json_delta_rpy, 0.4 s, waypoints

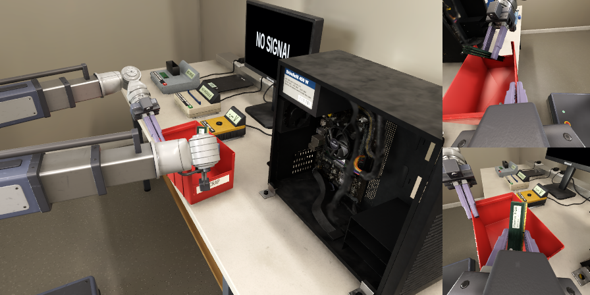R 674 -52 124, 29 80 -53, 92 -39 -8, 32. L 584 56 117, 10 -82 -56, -99 -12 -1, 3. Camera 396 -778 622, 36 77 -53, 90 -43 -1

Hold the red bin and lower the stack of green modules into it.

{"right": {"position": {"x": 1.2, "y": 25.3, "z": -49.7}, "rotation": {"roll": -15.4, "pitch": 3.8, "yaw": 8.1}, "grip": 0.00}, "left": {"position": {"x": 0.1, "y": 0.2, "z": 0.1}, "rotation": {"roll": 0.0, "pitch": 0.5, "yaw": 0.1}, "grip": 0.00}}
